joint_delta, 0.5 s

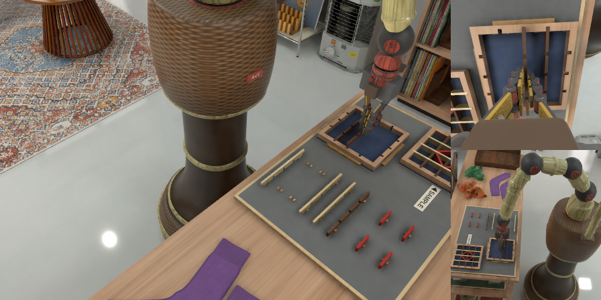R joints -20 39 31 98 -1 12 107, 496 171 60, 0 -1 -100, -100 -9 1, 5. Torso joints 394. Base. Camera 917 -680 843, -55 44 -71, 63 78 0

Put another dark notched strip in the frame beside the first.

R500507504496509489491495
